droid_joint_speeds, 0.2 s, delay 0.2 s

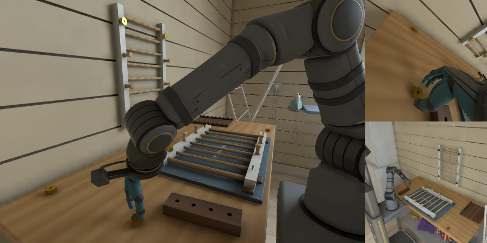R joints -39 25 1 100 -37 53 98, 451 231 36, -10 7 -99, 81 -57 -13, 37, tips 12 14 104, 20 64 105, 6 65 105. Torso joints 493. Base. Camera 216 474 309, 45 -86 -24, -89 -46 0

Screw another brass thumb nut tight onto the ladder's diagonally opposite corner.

[-0.02, 0.10, -0.02, 0.02, -0.05, -0.10, 0.09, 0.53, 0.000, 0.000, 0.000, 0.000, 0.000, 0.000, 0.000, 0.000, 0.000, 0.000, 0.000, 0.000, 0.00]
